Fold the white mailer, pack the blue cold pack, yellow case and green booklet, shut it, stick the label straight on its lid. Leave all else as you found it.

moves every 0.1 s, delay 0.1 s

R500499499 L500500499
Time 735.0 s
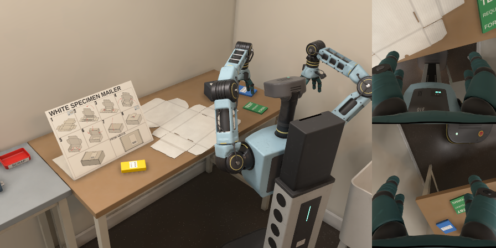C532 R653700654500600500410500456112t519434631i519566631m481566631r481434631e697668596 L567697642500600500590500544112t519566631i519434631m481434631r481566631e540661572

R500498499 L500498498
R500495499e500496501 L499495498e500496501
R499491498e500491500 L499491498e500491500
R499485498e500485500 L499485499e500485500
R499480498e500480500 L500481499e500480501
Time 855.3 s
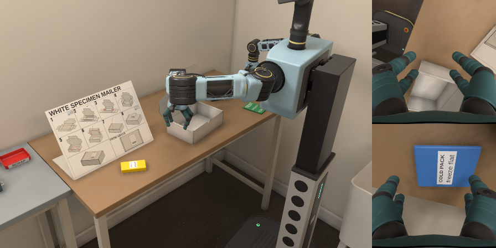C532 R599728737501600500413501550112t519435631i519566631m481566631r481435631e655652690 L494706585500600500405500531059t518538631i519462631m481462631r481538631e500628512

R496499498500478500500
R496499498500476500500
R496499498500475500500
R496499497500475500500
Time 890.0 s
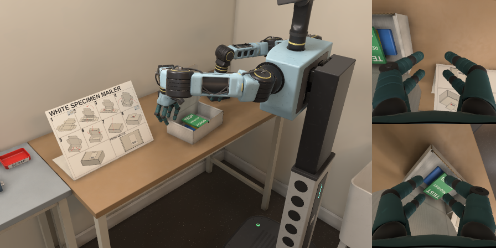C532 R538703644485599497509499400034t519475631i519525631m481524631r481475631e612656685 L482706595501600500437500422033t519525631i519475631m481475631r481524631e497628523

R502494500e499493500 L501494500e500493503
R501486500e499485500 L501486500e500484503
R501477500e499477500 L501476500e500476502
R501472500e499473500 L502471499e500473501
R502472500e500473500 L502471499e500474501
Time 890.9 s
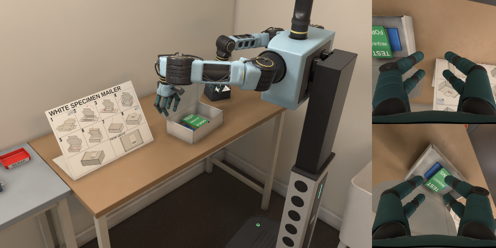C532 R538692644485599497509499400034t519475631i519525631m481525631r481475631e612644685 L482694595501600500437500422033t519525631i519475631m481475631r481524631e497616524

hold
R500496509499492502500 L501497501501507501500
R499494519499485503500 L501495503503515502500
R497492528498479504500 L500493506505522502500
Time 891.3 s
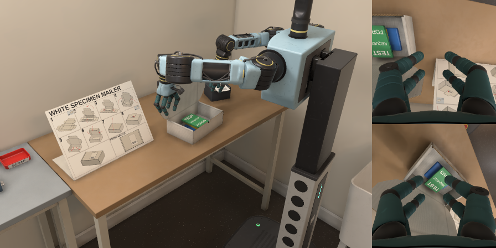C532 R538691644485599497510498401034t519475631i519525631m481525631r481475631e612644685 L482694595501600500436500423033t519525631i519475631m481475631r481524631e497615524

R497491531498477504500 L500493507505524502500
R496490532497477505500 L500493507505525501500
R496490532498477505500 L499493506505525501500
R496489532498477505500 L499493506505525502500
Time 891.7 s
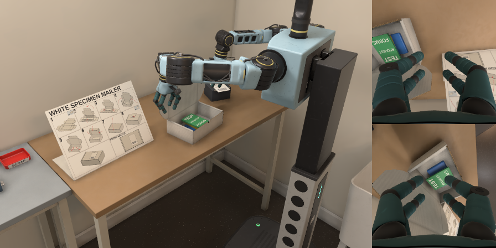C532 R537689654482598490535497406034t519475631i519525631m481525631r481475631e617642688 L482692597499600505418503442033t519525631i519475631m481475631r481524631e497616522

R496490532498476504500 L499493506505525502500e500499499
R496489532497476504500 L500493506505525502500e500498500
R496490532497477503500 L500493506505524501500
R497491531497478503500 L499493506506524501500
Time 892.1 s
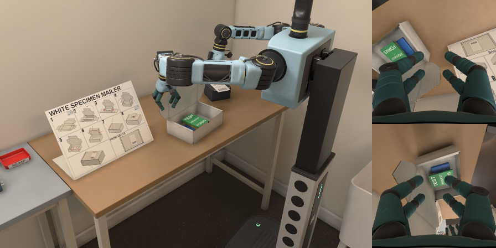C532 R535685664481597482559496419034t519475631i519525631m481525631r481475631e620639689 L481690600500599511405504468033t519525631i519475631m481475631r481524631e498616521

R497491529497480503500 L499492506506524501500
R498494520498485503500 L499493506505525501500
L499493506505525500500
R501498502 L499493506505525500500
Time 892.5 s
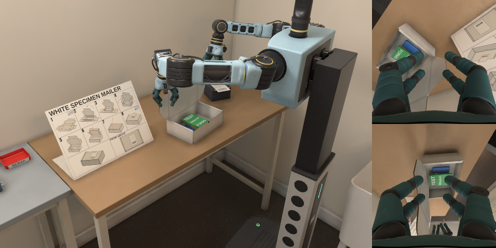C532 R534683674483595474576496435034t519475631i519525631m481525631r481475631e620638690 L480687602503599517400504496033t519525631i519475631m481475631r481524631e498616520

L499493506505525500500
L499493506505525500500
L499493506505524499500e499500507
L499493507505524498500
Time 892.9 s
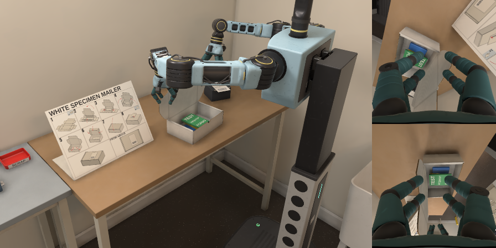C532 R534682674483595473578496437034t519475631i519525631m481525631r481475631e620638690 L480685604509597520403504525033t519525631i519475631m481475631r481524631e497617521

L498492507505524498500
L498493507505525498500
L499493506504524498500
L500495504503517499500
